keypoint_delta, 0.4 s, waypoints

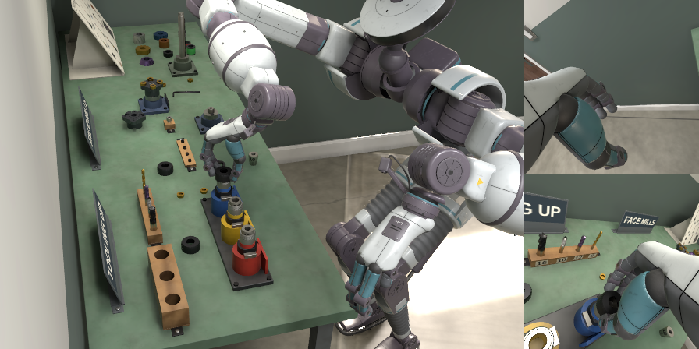R -59 896 1304, 0 100 -1, -84 1 55, 37, tips 21 28 153, 34 85 155, 9 86 154. L 236 816 820, 1 100 0, 65 0 76, 62, tips 21 -17 154, 34 -99 155, 9 -99 155. Camera 1851, 2 57 82, 100 -4 0

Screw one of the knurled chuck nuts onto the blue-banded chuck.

R500501500456500491545500512t502510498i499495499m500496499 L500500500503500504497500497t500501500i500500500m500500500
